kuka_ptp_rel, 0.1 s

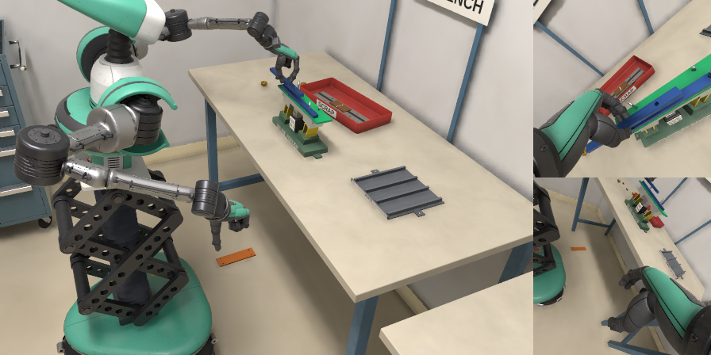R joints 82 148 -94 131 130 -55 -75, 187 -444 912, 0 -1 -100, 76 65 0, 66, tips 15 6 124, 24 87 126, 6 87 126, -10 40 66, -21 39 60. L joints 102 35 -82 92 63 -80 57, 608 97 1035, 0 0 -100, -100 0 0, 13, tips 15 -30 124, 24 -58 125, 7 -58 125, -10 -43 56, -22 -42 51. Torso joints 231. Base. Camera -110 -1314 1750, 34 74 -58, 91 -40 2

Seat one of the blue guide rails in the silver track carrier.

R: GRIP(66.0)
L: PTP_REL {A1 -0.02, A2 -0.19, A3 -0.11, A4 0.05, A5 -0.25, A6 -0.27, A7 0.69}
L: GRIP(0.0)
